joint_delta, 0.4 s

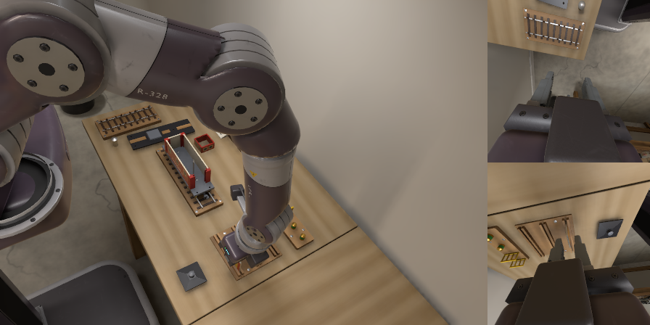R joints 25 47 47 77 43 20 23, 374 -279 859, 0 25 -97, -100 1 0, 24. L joints 32 43 6 136 -3 -5 -119, 285 325 973, 0 -1 -100, -100 1 0, 57. Torso joints 853. Base. Camera 128 -558 1563, 42 52 -75, 84 -54 10

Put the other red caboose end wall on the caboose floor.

R501505497498497501502476 L500500500500500500500500 B500500500
